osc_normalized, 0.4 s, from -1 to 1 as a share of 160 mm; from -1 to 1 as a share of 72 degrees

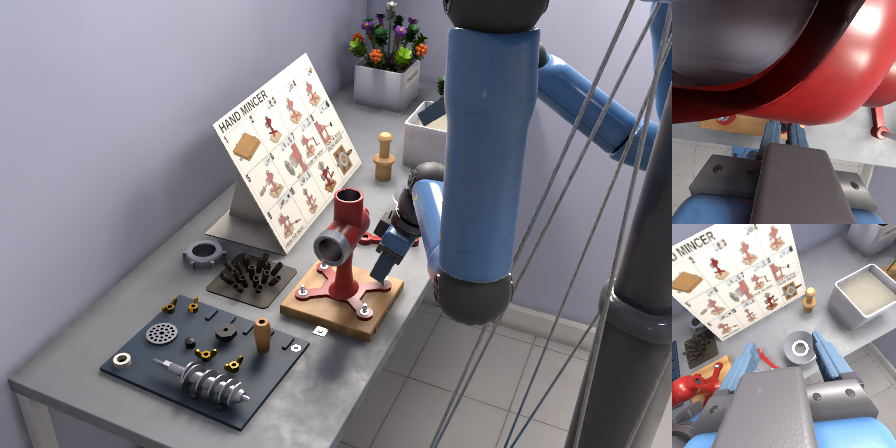R 413 -160 281, 73 0 -68, 0 -100 0, 78. L 334 82 61, 34 12 -93, 34 -94 1, 14. Base. Camera -384 931 901, 58 -59 -55, -71 -71 1

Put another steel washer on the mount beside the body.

[0.000, 0.000, 0.000, 0.000, 0.000, 0.000, -0.65, -0.004, -0.004, -0.026, 0.000, 0.000, 0.000, 1.00, 0.000, 0.000, 0.000]
